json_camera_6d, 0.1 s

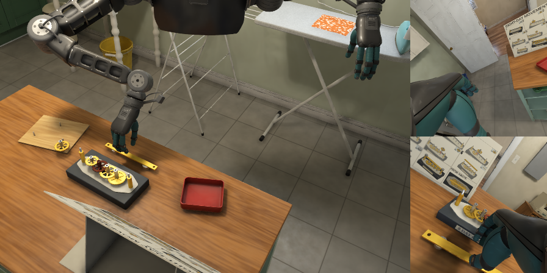R -259 32 1187, -4 78 63, -53 52 -67, 27, tips 15 26 125, 23 68 126, 6 68 125, -10 40 66. L 434 -211 1026, -3 73 68, 3 -68 73, 96, tips 15 12 123, 21 -106 124, 4 -106 125, -13 -107 122. Base. Camera 906, 3 -73 -68
{"right": {"position": [-0.259, 0.032, 1.187], "rotation": [0.847, 0.358, -0.392, -0.530, 0.519, -0.670], "gripper": 0.027, "thumb": [0.015, 0.026, 0.125], "index": [0.023, 0.068, 0.126], "middle": [0.006, 0.068, 0.125], "ring": [-0.010, 0.040, 0.066]}, "left": {"position": [0.434, -0.211, 1.026], "rotation": [-0.999, -0.047, 0.002, 0.033, -0.679, 0.733], "gripper": 0.096, "thumb": [0.015, 0.012, 0.123], "index": [0.021, -0.106, 0.124], "middle": [0.004, -0.106, 0.125], "ring": [-0.013, -0.107, 0.122]}, "base": [0.000, 0.000, 0.000]}

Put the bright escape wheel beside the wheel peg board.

{"right": {"position": [-0.268, 0.012, 1.158], "rotation": [0.847, 0.361, -0.390, -0.530, 0.522, -0.668], "gripper": 0.024, "thumb": [0.015, 0.028, 0.125], "index": [0.023, 0.067, 0.126], "middle": [0.006, 0.067, 0.125], "ring": [-0.010, 0.040, 0.066]}, "left": {"position": [0.434, -0.211, 1.026], "rotation": [-0.999, -0.046, 0.002, 0.033, -0.679, 0.733], "gripper": 0.096, "thumb": [0.015, 0.012, 0.123], "index": [0.021, -0.106, 0.124], "middle": [0.004, -0.106, 0.125], "ring": [-0.013, -0.107, 0.122]}, "base": [0.000, 0.000, 0.000]}
